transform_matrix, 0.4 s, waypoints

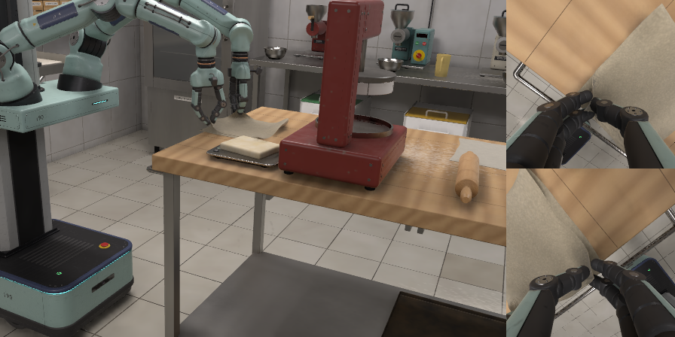R 710 80 927, 5 5 -100, -70 -71 -7, 0, tips 0 -13 177, 15 9 180, -15 7 179. L 731 275 925, 5 -5 -100, 71 -70 7, 0, tips 0 8 177, 15 -6 179, -15 -3 177. Camera 1608 -1516 1384, -39 86 -33, 90 43 5
right matrix: 0.708 -0.705 0.048 0.710 -0.706 -0.706 0.047 0.080 0.001 -0.067 -0.998 0.927; gripper: 0.000; thumb: 0.000 -0.013 0.177; index: 0.015 0.009 0.180; middle: -0.015 0.007 0.179
left matrix: 0.706 0.706 0.052 0.731 0.708 -0.704 -0.049 0.275 0.002 0.072 -0.997 0.925; gripper: 0.000; thumb: 0.000 0.008 0.177; index: 0.015 -0.006 0.179; middle: -0.015 -0.003 0.177

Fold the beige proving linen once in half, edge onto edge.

right matrix: 0.707 -0.706 -0.042 0.711 -0.707 -0.706 -0.041 0.078 0.000 0.059 -0.998 0.912; thumb: 0.000 0.011 0.166; index: 0.015 -0.013 0.170; middle: -0.015 -0.011 0.170
left matrix: 0.705 0.708 -0.043 0.731 0.709 -0.704 0.045 0.273 0.002 -0.062 -0.998 0.910; thumb: 0.000 -0.013 0.165; index: 0.015 0.014 0.169; middle: -0.015 0.009 0.170
